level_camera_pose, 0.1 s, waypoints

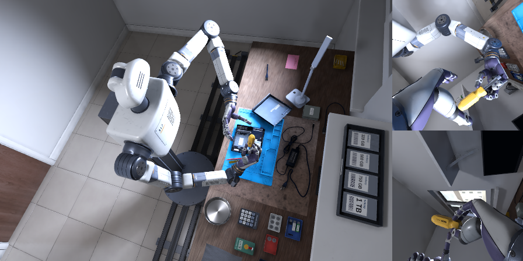R 69 1121 446, 0 -78 62, 99 -6 -9, 18, tips 15 30 124, 24 61 125, 6 66 125, -10 43 56, -22 42 51. L 25 1067 506, 61 10 -79, 79 -10 60, 96, tips 15 12 123, 21 -106 124, 4 -106 125, -13 -107 122, -28 -104 102. Base. Camera 2179, -16 89 44, 98 18 0
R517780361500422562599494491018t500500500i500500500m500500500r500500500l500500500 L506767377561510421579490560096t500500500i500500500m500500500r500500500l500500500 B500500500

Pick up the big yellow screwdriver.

R517780362500422563599494491003t501526490i498490497m500485493r500499500 L506767377561510422579490560096t501501500
